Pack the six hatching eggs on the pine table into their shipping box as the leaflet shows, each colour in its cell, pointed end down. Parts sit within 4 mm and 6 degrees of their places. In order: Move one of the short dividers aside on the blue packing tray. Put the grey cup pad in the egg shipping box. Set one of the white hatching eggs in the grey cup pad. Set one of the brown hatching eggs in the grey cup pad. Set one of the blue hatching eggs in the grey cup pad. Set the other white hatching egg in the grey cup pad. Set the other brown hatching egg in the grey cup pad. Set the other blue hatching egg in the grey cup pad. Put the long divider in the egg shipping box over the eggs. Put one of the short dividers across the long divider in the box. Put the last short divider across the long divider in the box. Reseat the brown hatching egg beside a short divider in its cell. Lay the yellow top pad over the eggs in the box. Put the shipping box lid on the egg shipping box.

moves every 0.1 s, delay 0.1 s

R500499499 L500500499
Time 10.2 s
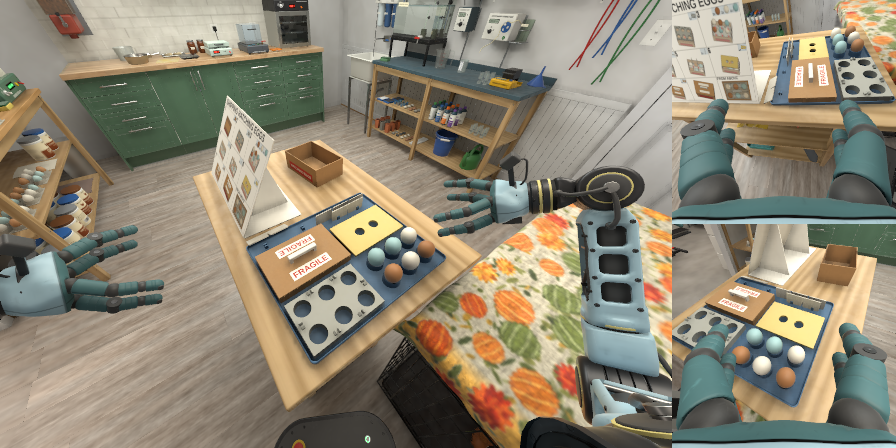C546 R559578337422549540546501589112t519434631i519566631m481566631r481434631e602599256 L415578301561545565566518427112t519566631i519434631m481434631r481566631e404610219 E494545

R500498499 L500498499
R500493499e500493500 L500493499e500493500
R500486499e500486500 L500486499e500486500
R500478499e500479500 L500479499e500479500
R500472499e501475501 L500473498e498475501
R500468499e501472503 L500468499e496473503
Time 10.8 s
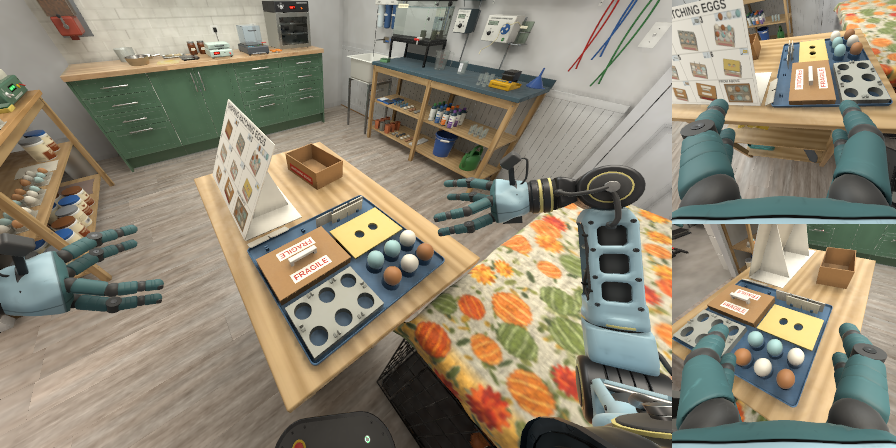C546 R559577337422549540546501589112t519434631i519566631m481566631r481434631e602598257 L415578301561545565566517427112t519566631i519434631m481434631r481566631e403609219 E494545

R500470499e501473502 L500469499e497473502
R500473499e500474501 L500472499e499474501
R500474499e500475500 L500474499e500475500
R500474499e500475500 L500474499e500475500
R500475499e500475499 L500476499e501475499
